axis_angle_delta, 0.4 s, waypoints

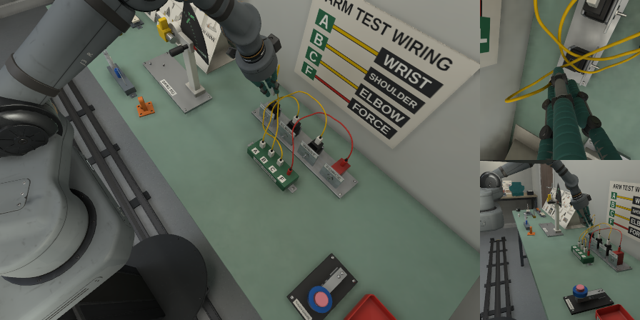R 701 93 134, 44 -4 -90, -50 -84 -21, 19. Base. Camera 231 -270 706, 33 36 -87, 75 -67 1

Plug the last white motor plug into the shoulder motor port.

position: -0.6 -1.7 -0.7; rotation: 0.45 0.89 -0.02 0.2; gripper: 0.0
base: 0.0 0.0 0.0
